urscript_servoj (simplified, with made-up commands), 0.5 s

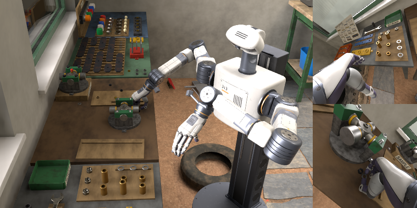R joints 93 130 -114 129 51 -43 39, 275 -536 -3, 0 0 -100, 91 -42 0, 6, tips 18 31 107, 18 61 108, 7 44 66, -10 40 58, -21 40 53. L joints 102 35 -80 123 70 -97 85, 476 73 219, 0 0 -100, -100 0 0, 96, tips 15 12 123, 21 -106 124, 4 -106 125, -13 -107 122, -28 -104 102. Torso joints 601. Base. Camera 1245 862 1085, -53 -67 -52, -79 61 1
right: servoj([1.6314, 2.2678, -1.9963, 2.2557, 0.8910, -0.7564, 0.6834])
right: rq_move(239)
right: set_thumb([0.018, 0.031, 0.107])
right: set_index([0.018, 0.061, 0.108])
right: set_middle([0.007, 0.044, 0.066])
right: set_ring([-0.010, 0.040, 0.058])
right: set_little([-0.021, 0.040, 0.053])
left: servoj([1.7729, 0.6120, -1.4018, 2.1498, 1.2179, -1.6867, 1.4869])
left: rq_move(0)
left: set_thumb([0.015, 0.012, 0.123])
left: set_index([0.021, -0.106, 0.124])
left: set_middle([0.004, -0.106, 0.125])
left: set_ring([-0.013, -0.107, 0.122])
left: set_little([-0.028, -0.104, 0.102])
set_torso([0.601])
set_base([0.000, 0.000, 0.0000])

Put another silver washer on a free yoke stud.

right: servoj([1.5613, 2.3094, -1.7455, 2.2868, 1.1778, -0.8277, 0.4656])
right: rq_move(255)
right: set_thumb([0.018, 0.036, 0.104])
right: set_index([0.019, 0.055, 0.105])
right: set_middle([0.007, 0.045, 0.063])
right: set_ring([-0.011, 0.042, 0.056])
right: set_little([-0.021, 0.041, 0.051])
left: servoj([1.7715, 0.6119, -1.4031, 2.1507, 1.2158, -1.6860, 1.4879])
set_torso([0.602])
